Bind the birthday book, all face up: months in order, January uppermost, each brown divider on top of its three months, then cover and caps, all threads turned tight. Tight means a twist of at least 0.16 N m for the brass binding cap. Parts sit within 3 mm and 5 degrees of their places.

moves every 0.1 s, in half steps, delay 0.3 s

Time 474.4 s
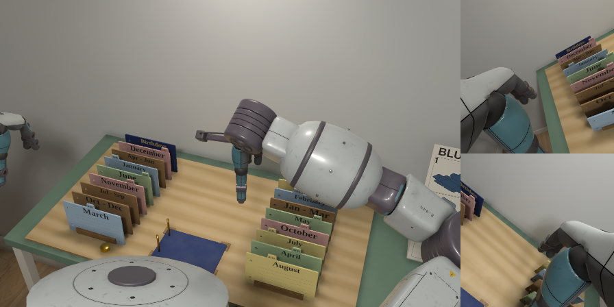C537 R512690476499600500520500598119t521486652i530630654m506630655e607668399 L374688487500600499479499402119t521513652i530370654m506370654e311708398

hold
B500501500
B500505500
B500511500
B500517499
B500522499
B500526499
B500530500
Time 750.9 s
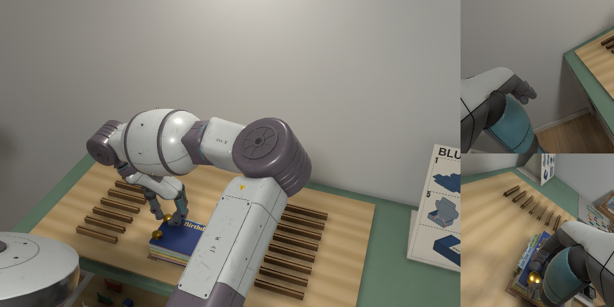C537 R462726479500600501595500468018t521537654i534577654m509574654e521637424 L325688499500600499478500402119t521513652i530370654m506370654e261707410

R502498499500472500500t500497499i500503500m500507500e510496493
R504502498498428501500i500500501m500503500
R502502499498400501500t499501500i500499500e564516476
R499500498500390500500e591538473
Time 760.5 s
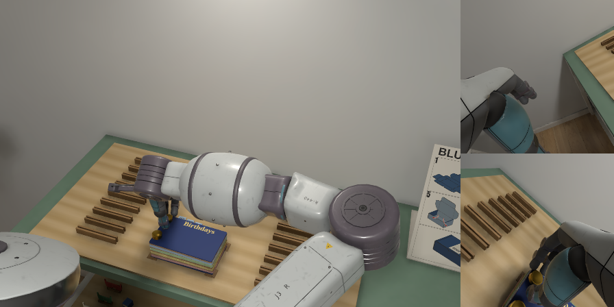C537 R462726479501600499503501600027t521534653i534582654m509582654e560655399 L325688499500600500478500402119t521513652i530370654m506370654e261707410

R501500502499428503500e521530482
R501500502499430503500
R501500502499430503500e510560509
R501500502499430503500
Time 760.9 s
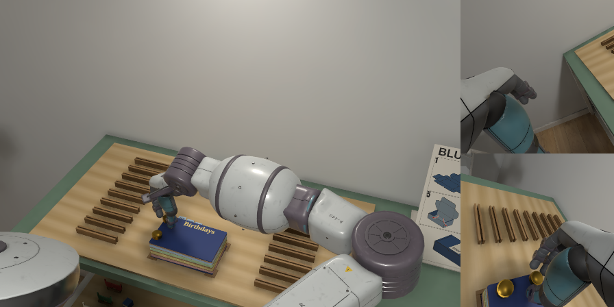C537 R462726479501600500448501586027t521534653i534582654m509582654e568662390 L325688499500600499478500402119t521513652i530370654m506370654e260707410

R503502501499428503500
R500500500498424501500
R498500501498418501500e471540552
R499500503498408501500
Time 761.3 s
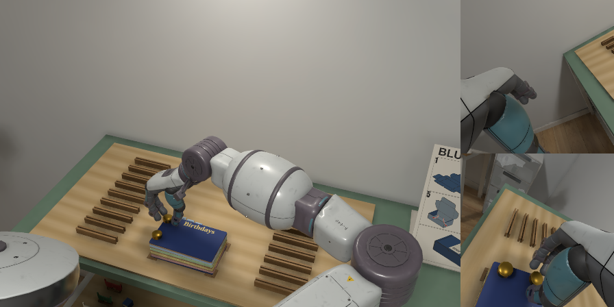C537 R462726479501600500413500550027t521534653i534582654m509582654e570671392 L325688499500600499478500402119t521513652i530370654m506370654e260707410

R499500503498398501500e443526578
R499500503497392499500
R496500502497390499500e419508589
R496500502497390499500e416486581
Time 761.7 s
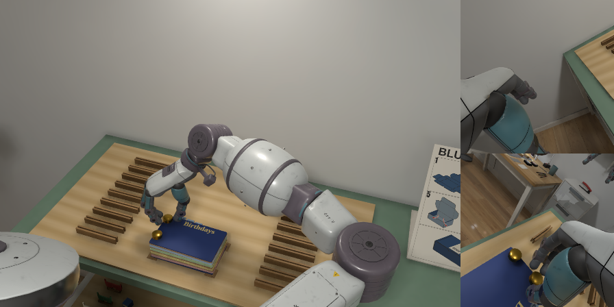C537 R462726480500600501401500490027t521534653i534582654m509582654e564680402 L325688499500600499479499402119t521513652i530370654m506370654e261707410

R498498501499390498500
R498498501498390496500e418468563
R498500501498390496500e419420549
R496496502500390496500e420376531
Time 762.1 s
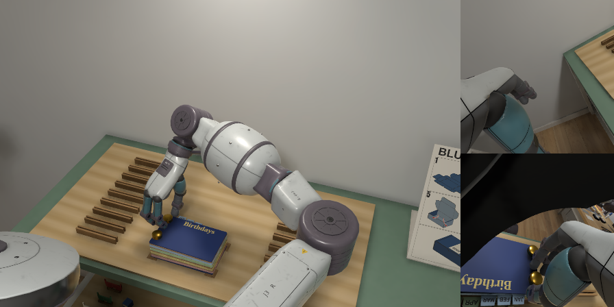C537 R462726480499600501437500422027t521534653i534582654m509582654e550682419 L325688499500600499478499402119t521513652i530370654m506370654e261707410

R497494499501390497500t500501500m500499500e420364518
R501496497500390496500t500504500i500497500m500496500e436398509
R502498499500392496500t500505500i500496500m500495500e458438503
R502502499499422498500t500505500i500496500m500495500
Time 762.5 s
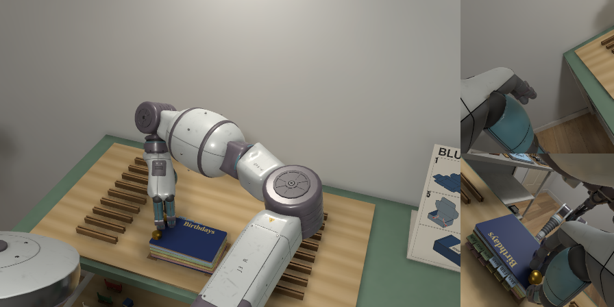C537 R461727480499600501512501401027t521534653i534582654m509582654e534668429 L325688499500600499478499402119t521513652i530370654m506370654e261707410

R500498500499464498500t500504500i500496500m500495500
Rt500499500i500496500m500495500
R500500500i500496501m500501500
Rt500507498i499498499m500497498
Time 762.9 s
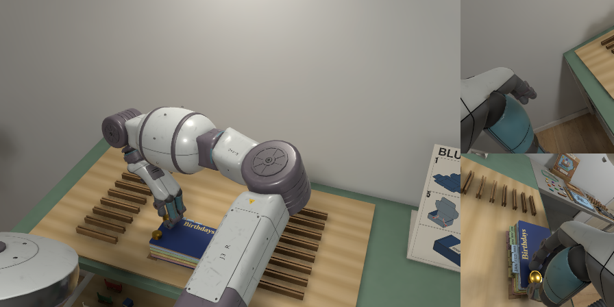C537 R461726480499600500569500428019t522538654i534578654m509577655e525653430 L325688499500600499478499402119t521513652i530370654m506370654e261707410

Rt501518495i498495498m500493497
Rt502523493i498492497m500490496
R501502502t501518495i499493498m500491497
hold
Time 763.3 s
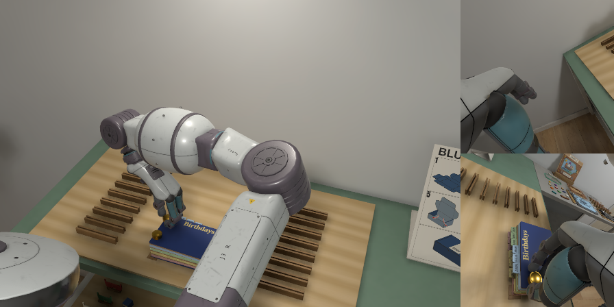C537 R461726480500600500570500428017t522538653i534576655m509576654e525653430 L325688499500600499478499402119t521513652i530370654m506370654e261707410

Ri499492497m499491496
Rt502520494i498491497m499490496
Rt502522493i498490497m499489495
R500500500500512500500t502518495i498493498m500491497e499494498
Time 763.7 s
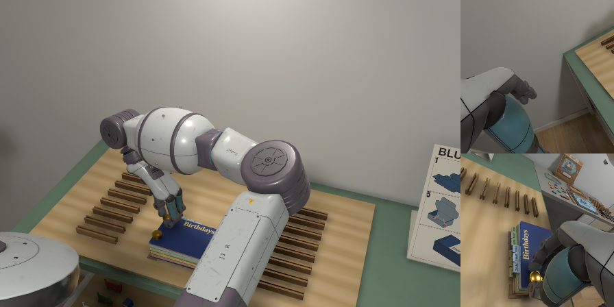C537 R461726480500600500570500428015t521540653i534576655m509576655e524653430 L325688499500600499478500402119t521513652i530370654m506370654e261707410

R500502500500552500500t503519494i499492497m500490496
R501502502500590500500t503520494i498491497e516508493
R503502501500606500500t503516495i499493497m499491496e527506486
R502502499500610500500t503519494i498492497m499490496e540506478
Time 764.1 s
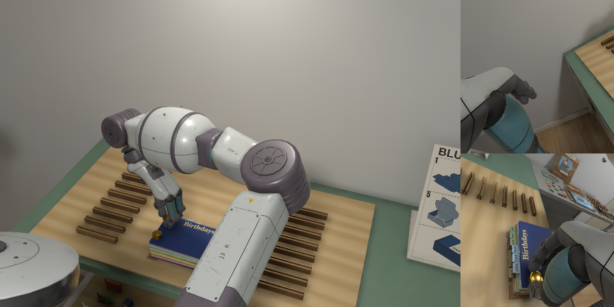C537 R461726480500600500564500423014t521541653i534576654m509575655e524653430 L325688499500600499478499402119t521513652i530370654m506370654e260707410

R502502499501610502500t504522493i498491497e557506466
R502502499501610502500t504523492i498489497m500489496
R501502497501608502500e586530447
R499502498500608504500e596550440
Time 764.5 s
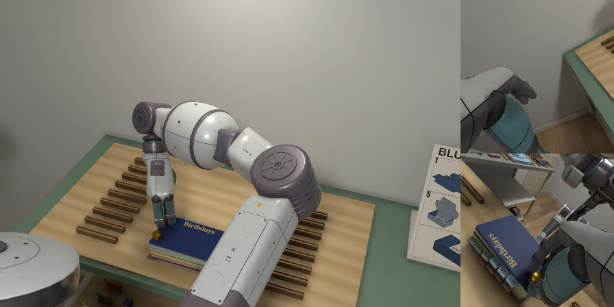C537 R461727480501600501492501400014t521541653i534576654m508574654e529654428 L325688499500600499478499402119t521513652i530370654m506370654e261707410

R499504498500610504500m499490495
R499504498502610504500e582504420
R499502498501610502500e572476411
R499502498501606502500
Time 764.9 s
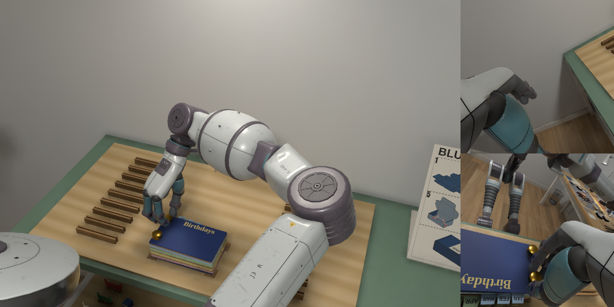C537 R462727480502600500424501435013t521540653i534575654m509574654e545659417 L325688499500600499478500402119t521513652i530370654m506370654e261707410

R497504499503598503500e541450420
R497504499503588503500
R497502499503574503500e501424447
R496502502503558501500
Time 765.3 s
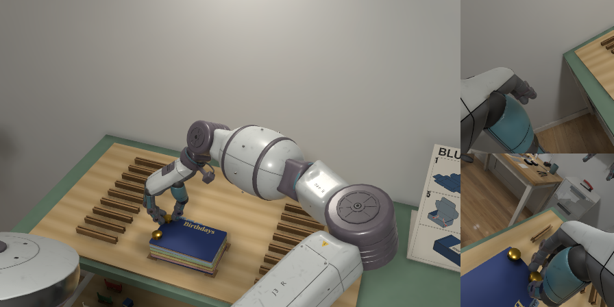C537 R462727480502600498400502508013t521540653i534575654m508573654e559656401 L325688499500600500478500402119t521513652i530370654m506370654e260707410

R496502502503548501500
R496502502502546499500
R498504501502546499500e471442484
R498504501502546499500e489474490
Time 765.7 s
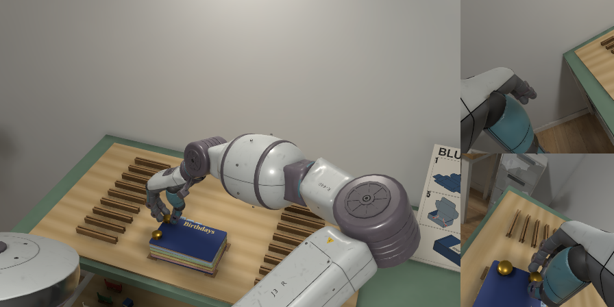C537 R462726480500600499417501555013t521540653i534574654m508573653e560641390 L325688498500600499478500402119t521513652i530370654m506370654e260707410

R499504503502548499500e498494496
R499504503502548499500e495496502
R496504502503548497500e499502507
R497504503503552497500t505524492m500492497e504522518
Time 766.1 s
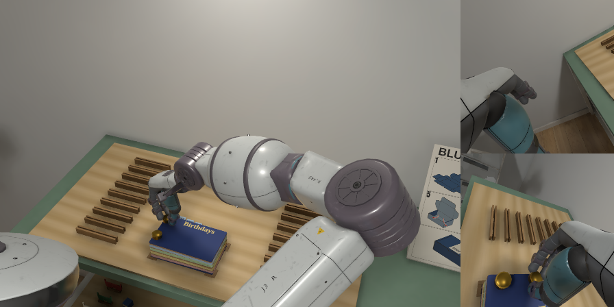C537 R462726479499600499440501580013t521540653i534574654m508573653e556630386 L325688498500600499478500402119t521513652i530370654m506370654e261707410

R497504503502564499500e508540532
R499504503502574499500e501554548
R500504504501572497500e492552556
R498504505501562497500e486550557
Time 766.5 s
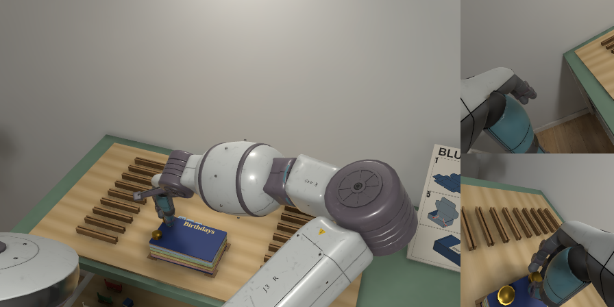C537 R462727479500600499474501596013t520540653i534574654m508573654e556632388 L325688498500600499478500402119t521513652i530370654m506370654e261707410

R497502503501556497500e481546556
R499502503501554497500e478548558
R500504504501554497500e467536558
R500504504501554497500
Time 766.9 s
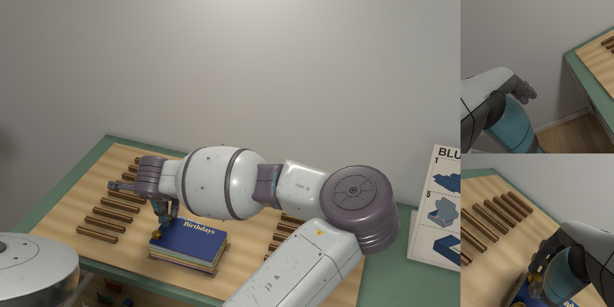C537 R462726479499600499522501597013t520540653i534574654m508574654e556642397 L325688498500600500478500402119t521513652i530370654m506370654e261707410

R499502503501554497500
R499502503501554497500e449486542
R500502504499554498500
R500502504498554496500e447484539
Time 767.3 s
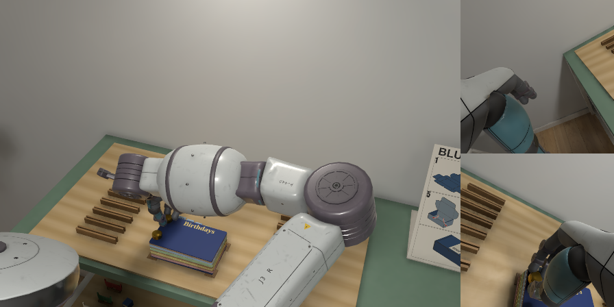C537 R461726479499600500558501581013t521540653i534574654m508574654e550649408 L325688498500600499479500402119t521513652i530370654m506370654e261707410

R499502503498554496500e445474533
R499502503501554497500
R500502504501554497500
R502502504499552498500e460500529
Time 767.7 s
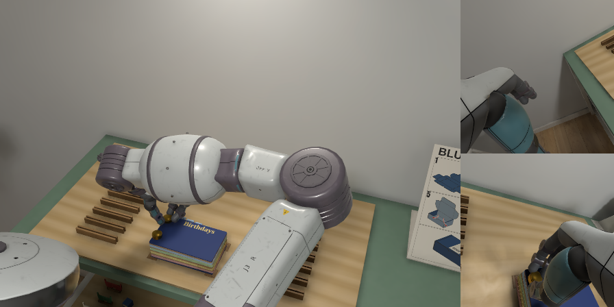C537 R461727479499600500585501553013t521540653i534574654m508574654e541647416 L325688498500600499479499402119t521513652i530370654m506370654e261707410

R502502504499552498500e455484522
R502500504499554498500e450468516
R501500502499554498500e456476515
R501502502499554498500e457476512
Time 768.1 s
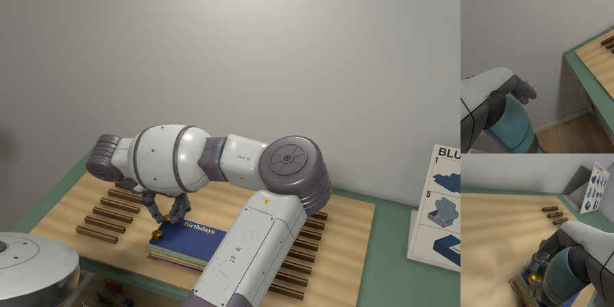C537 R461727480499600500599501516013t520540653i534574654m508574654e532645421 L325688499500600499478499402119t521513652i530370654m506370654e261707410

R502502504499550498500t506524492i497489496e459472507
R501500502499542498500e467474504
R500502500498536501500e452450495
R501500502500528500500e439428486
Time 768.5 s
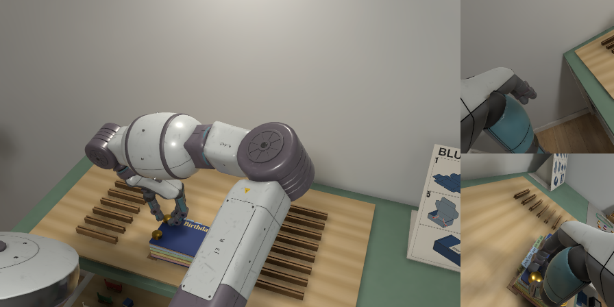C537 R461727480500600501597500477013t519541653i534574654m509574654e523639424 L325688499500600499479499402119t521513652i530370654m506370654e260707410

R500498500500516500500t509523492m500489495e455448487
hold
hold
hold
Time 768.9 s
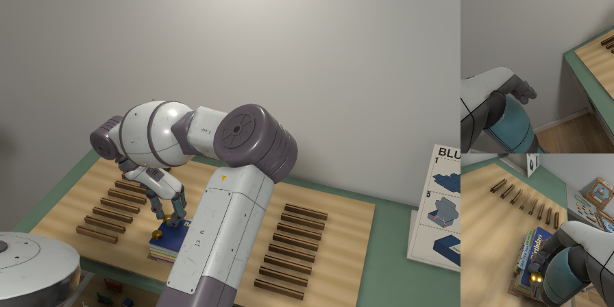C537 R461727480500600500589500455013t518541653i534574654m509576655e513629423 L325688499500600499478499402119t521513652i530370654m506370654e261707410

hold
Rt508518494i498492497m499490496
Rt503507499i499497499m500496499
Rt500499500i499500500m500501500
R502500499499496498500i500501500
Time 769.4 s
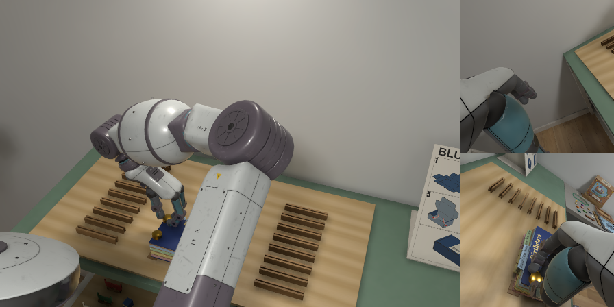C537 R461727480500600500589500455013t519541653i534574654m509576655e511627423 L325688499500600499478499402119t521513652i530370654m506370654e261707410

R500502500500468500500
R499502498500436500500t501500500i500501500m500501500e534504487
R502500499502418499500t500498500i500502500m500503500e554514483
R502502499500414500500t500495500i500505500m500506500e571530482
R502502499500414500500t501495500i500506500m500506499e580538478
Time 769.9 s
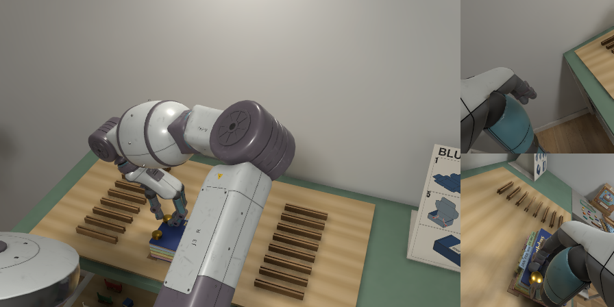C537 R461727480500600500595500469017t519539653i534576654m509577655e512626422 L325688499500600499478499402119t521513652i530370654m506370654e261707410

R502502499501414502500t502500500i500499500m500497499e592554475
R500500500501414502500t502501500i500496500m500495500e595560469
R502502499501422502500t501501500m500495500e593568468
R502502499503450501500i500495500m500495500
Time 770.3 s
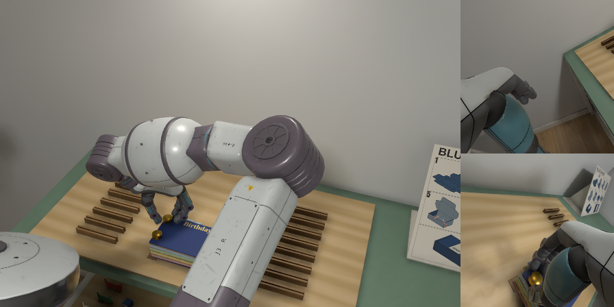C537 R461727480501600499595500531028t520534653i534581654m509583654e525632418 L325688499500600499478499402119t521513652i530370654m506370654e260707410

Ri500495500m500500499
Ri500495500m500501500
Rt501505499i499498499m500498499
Rt501513497i498495498m500493498
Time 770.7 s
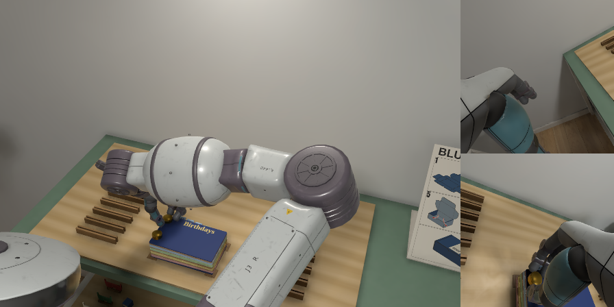C537 R462727480500600500572499570020t521535653i534576655m509576654e542643413 L325688499500600500478500402119t521513652i530370654m506370654e260707410

R500500500500512500500t501514497i498494498
R500498500500524500500t501515496i499492498m499492498
R500498500500532500500t502518495i499491497m499491497
R500500500500532500500t502519494m499490496
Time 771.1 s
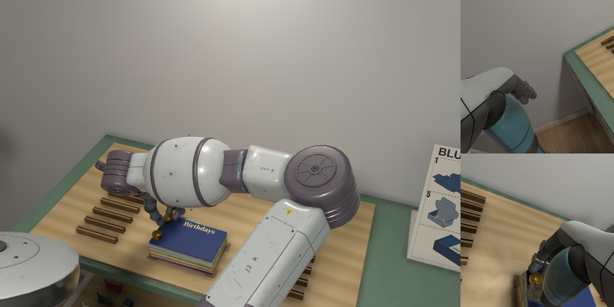C537 R461727480500600500572500569017t522537653i533574654m509575654e543643412 L325688499500600499478499402119t521513652i530370654m506370654e260707410

R500498500500532500500t503520494i498490496m499488495
R500498500500532500500t504520494i498491497e473496518
R500498500500532500500
R499498498499532498500t506521494i498491497m500488495
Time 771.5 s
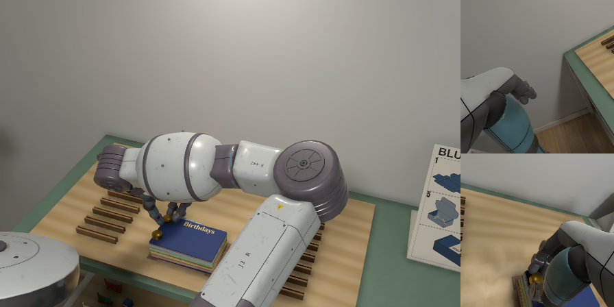C537 R461727480500600501586500552015t519539652i534572654m509576654e538643416 L325688499500600499478499402119t521513652i530370654m506370654e261707410

R499498498499532498500t508524492i498490496m500487494
R502498499500528500500t509526491i498489496m499485494e479494512
R502498499500518500500t510528490i497488495m499484493
Ri497489496
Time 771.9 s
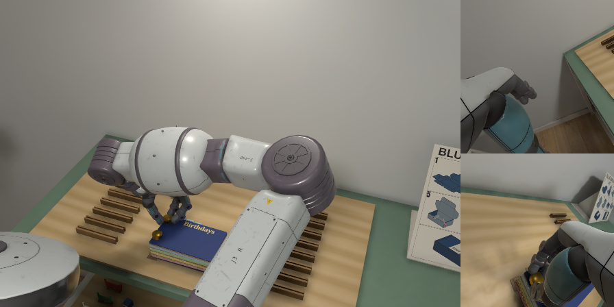C537 R461727480500600501595500530013t517540652i534571654m509575654e533643420 L325688499500600499478499402119t521513652i530370654m506370654e261707410

hold
R499498498
R499498498500504500500
R499498498500514500500t511527490i497488495m498483492
R499498498498524501500
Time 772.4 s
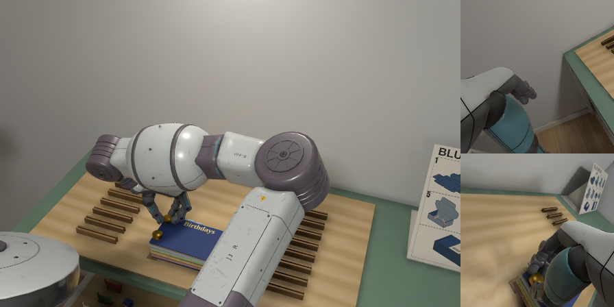C537 R461727480500600501598500520012t517540652i534571654m510575654e531643421 L325688499500600499478499402119t521513652i530370654m506370654e260707410

R500498500500528500500
R500498500500528500500t512527490e479488507
R499498498500518500500
hold
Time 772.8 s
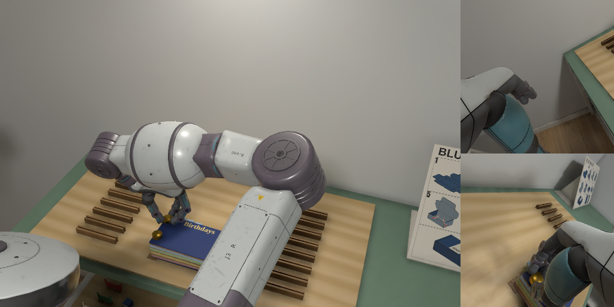C537 R461727480500600500600500509012t517540652i534570654m509575655e529643423 L325688499500600499478499402119t521513652i530370654m506370654e260707410

Rt513527490
hold
Rt510521494i497491497m499487494
Rt503507498i499497499m500495498
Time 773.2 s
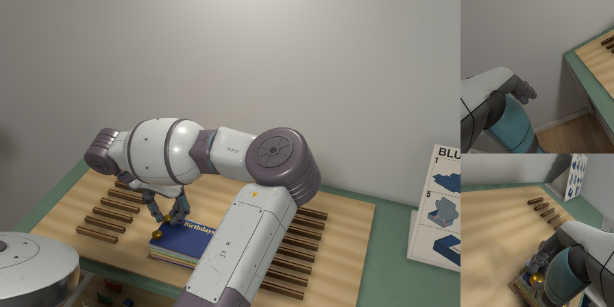C537 R461727480500600500600500500012t517541652i534570654m509575655e527642423 L325688499500600499478499402119t521513652i530370654m506370654e261707410

R502496499500500500500t499500500i500500499m501500500
Rt500499500i500500499m500501500
R499492498500500500500i500501500
R499468498t501500499i500501500m500501499e500480489
R505440498500498500500t501498499i500503500m500503499e504466479
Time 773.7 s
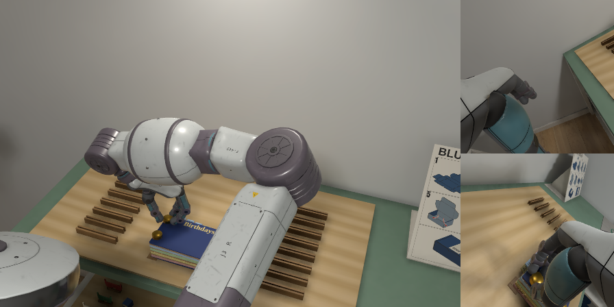C537 R461727480500600500600500500015t516539652i535572654m509577655e527642423 L325688499500600499478499402119t521513652i530370654m506370654e260707410

R524422494500488500500t501493500i500509500m500506500e526462460
R545422489500478500500t503492501i499511500m500507500e550468445
R567426483500468500500t503495502i499509501e571476429
R580430482500464500500t503498501e583482417
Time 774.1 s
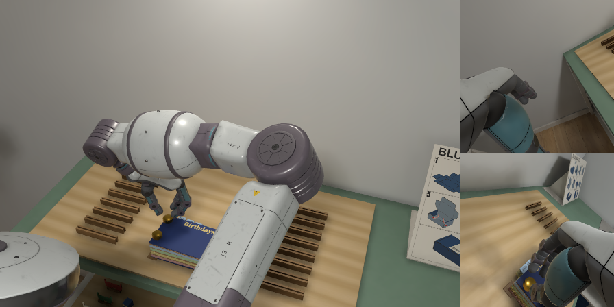C537 R462718480500600500600500502018t517538651i535574654m509579654e527638421 L325688499500600499478499402119t521513652i530370654m506370654e261707410

R583434481500462500500e587490409
R581436481500462500500e583496406
R580436482500462500500e581508407
R576438484500462500500e581538422
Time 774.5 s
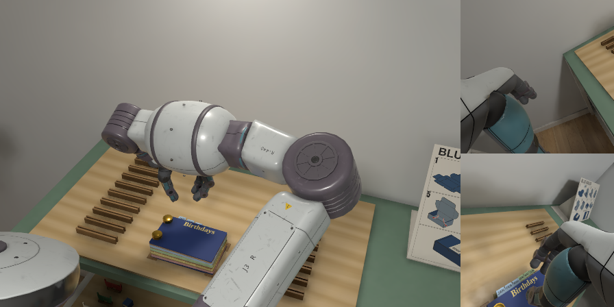C537 R477703476500600500597500525033t520531653i534585655m509585654e541632407 L325688499500600499478500402119t521513652i530370654m506370654e260707410

R566448486500468500500e568544437
R552462488498476501500e550540454
R528480494e527526477
R508494499500496500500
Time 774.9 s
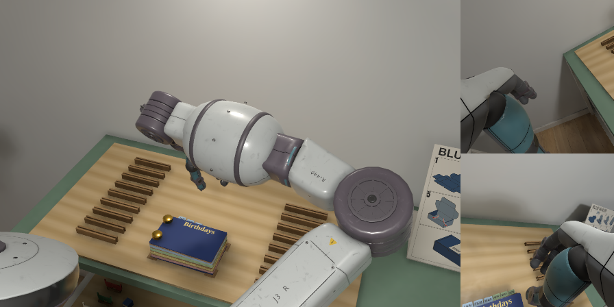C537 R493689473500600500586500551033t521531653i534585655m509585654e558635388 L325688499500600500478500402119t521513652i530370654m506370654e260707410

hold
hold
hold
hold
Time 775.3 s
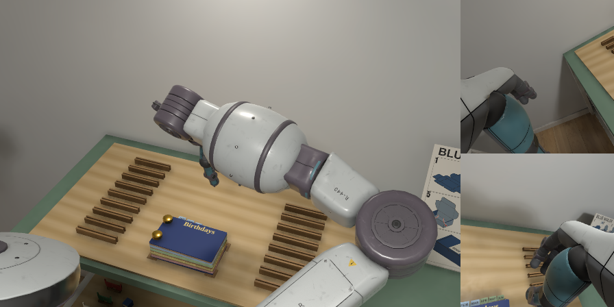C537 R498685472500600500581500558033t521531653i534585655m509585654e565641382 L325688499500600499478499402119t521513652i530370654m506370654e261707410

hold
hold
hold
hold
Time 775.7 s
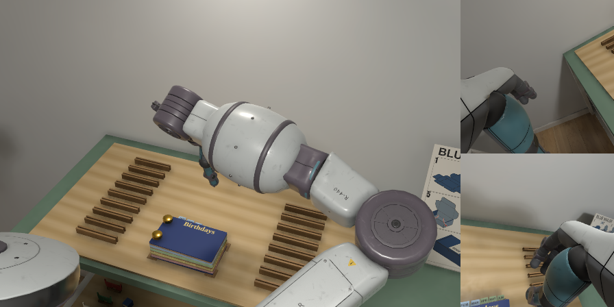C537 R498685471500600500582500558033t521531653i534585655m509585654e565641382 L325688499500600499478499402119t521513652i530370654m506370654e261707410

hold
hold
hold
hold
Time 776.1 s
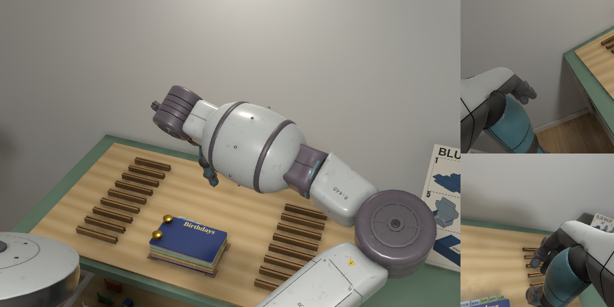C537 R498685472500600500582500558033t521531653i534585655m509585654e565641382 L325688499500600499478499402119t521513652i530370654m506370654e261707410

hold
hold
hold
hold
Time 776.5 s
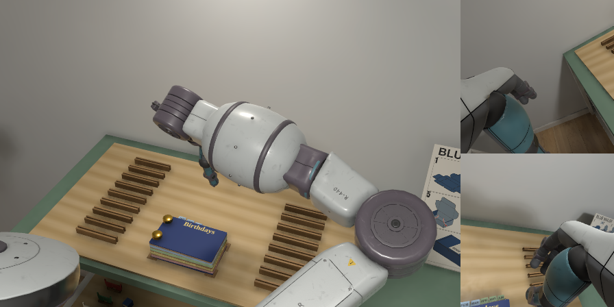C537 R498685472500600500582500558033t521531653i534585655m509585654e565641382 L325688499500600499478499402119t521513652i530370654m506370654e261707410

done
